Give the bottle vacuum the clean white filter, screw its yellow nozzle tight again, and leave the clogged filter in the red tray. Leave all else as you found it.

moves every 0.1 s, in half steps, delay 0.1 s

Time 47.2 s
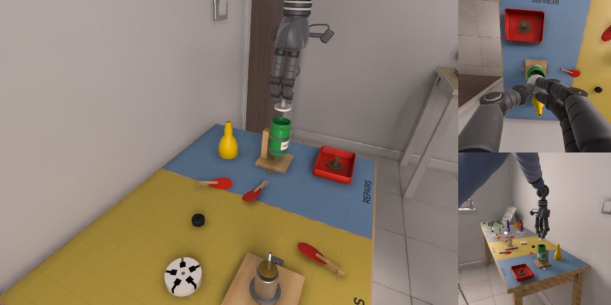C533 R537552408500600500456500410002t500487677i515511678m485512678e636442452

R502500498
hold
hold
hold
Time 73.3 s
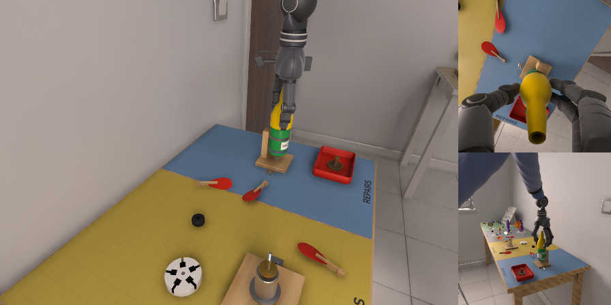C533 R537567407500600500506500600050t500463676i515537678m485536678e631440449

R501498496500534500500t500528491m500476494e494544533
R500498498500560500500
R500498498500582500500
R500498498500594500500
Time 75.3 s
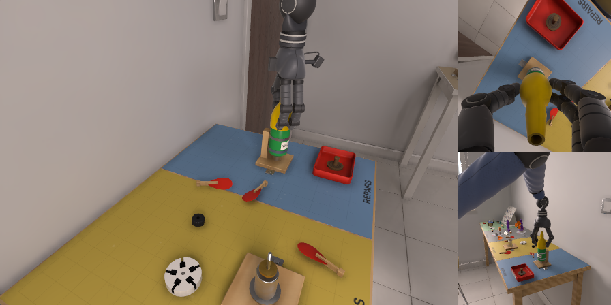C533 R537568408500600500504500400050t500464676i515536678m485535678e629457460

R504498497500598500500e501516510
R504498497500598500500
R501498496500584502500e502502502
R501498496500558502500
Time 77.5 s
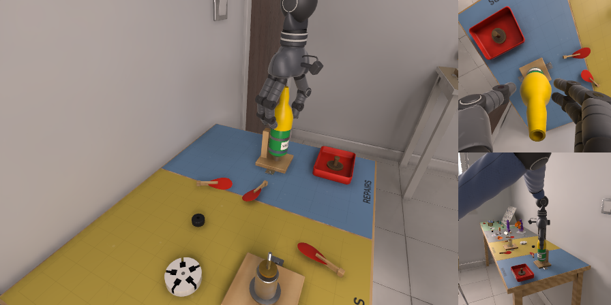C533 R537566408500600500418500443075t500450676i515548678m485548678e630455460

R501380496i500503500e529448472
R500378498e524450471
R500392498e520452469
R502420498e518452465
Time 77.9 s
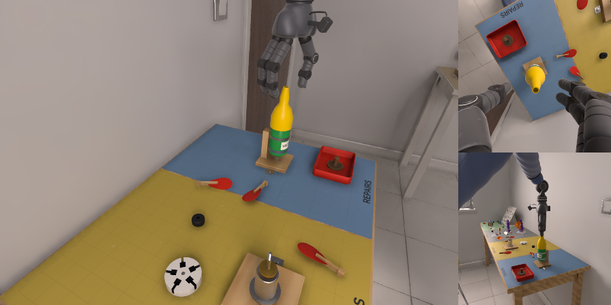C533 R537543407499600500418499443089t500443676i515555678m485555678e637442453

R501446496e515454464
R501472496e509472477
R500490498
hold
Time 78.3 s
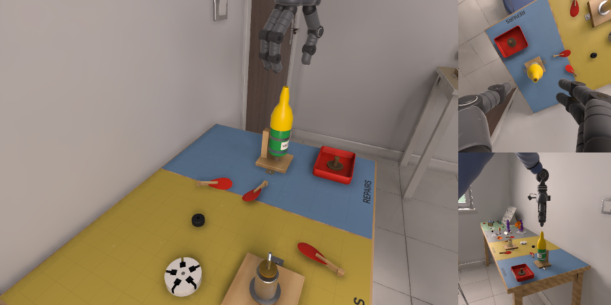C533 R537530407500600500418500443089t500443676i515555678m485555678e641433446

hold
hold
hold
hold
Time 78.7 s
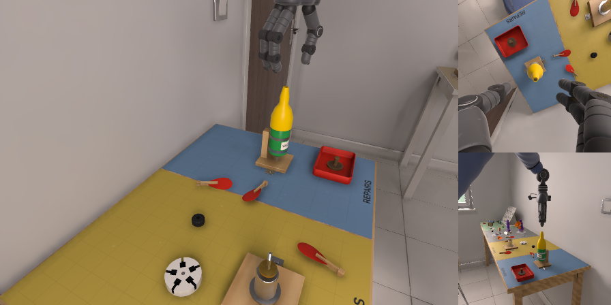C533 R537531408500600500418500443089t500443676i515555678m485555678e641433446

hold
hold
hold
hold
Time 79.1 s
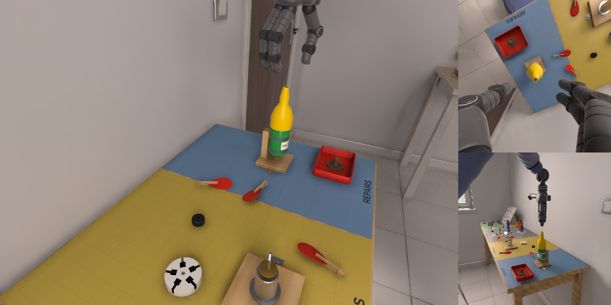C533 R537531408500600500418500443089t500443676i515555678m485555678e641433446

hold
hold
hold
hold
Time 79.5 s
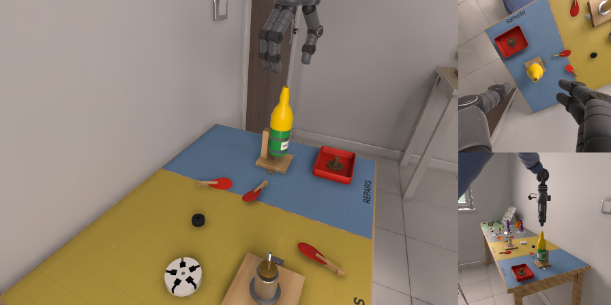C533 R537531408500600500418500443089t500443676i515555678m485555678e641433446

done
